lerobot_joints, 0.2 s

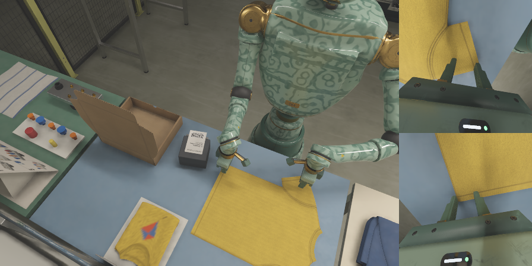R joints 23 -4 -10 87 129 137 50, 454 -162 30, -1 1 -100, 100 -1 -1, 38. L joints 36 31 -58 104 82 -117 6, 381 149 31, 0 1 -100, -100 1 0, 42. Torso joints 406. Base. Camera 961 -14 1060, -49 -26 -83, -44 90 -3
{"right_j1.pos": 23.5, "right_j2.pos": -3.8, "right_j3.pos": -10.0, "right_j4.pos": 87.3, "right_j5.pos": 128.8, "right_j6.pos": 136.6, "right_j7.pos": 49.6, "right_grip.pos": 34, "left_j1.pos": 35.9, "left_j2.pos": 30.6, "left_j3.pos": -58.4, "left_j4.pos": 104.1, "left_j5.pos": 82.0, "left_j6.pos": -117.5, "left_j7.pos": 5.9, "left_grip.pos": 38, "t1.pos": 406.1, "forward.pos": 0.0, "left.pos": 0.0, "turn_left.pos": 0.0}

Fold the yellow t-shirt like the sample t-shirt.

{"right_j1.pos": 22.7, "right_j2.pos": -4.7, "right_j3.pos": -8.8, "right_j4.pos": 86.3, "right_j5.pos": 129.3, "right_j6.pos": 133.7, "right_j7.pos": 50.5, "right_grip.pos": 34, "left_j1.pos": 35.0, "left_j2.pos": 30.2, "left_j3.pos": -58.6, "left_j4.pos": 103.1, "left_j5.pos": 80.0, "left_j6.pos": -115.7, "left_j7.pos": 4.5, "left_grip.pos": 38, "t1.pos": 406.0, "forward.pos": 0.0, "left.pos": 0.0, "turn_left.pos": 0.0}
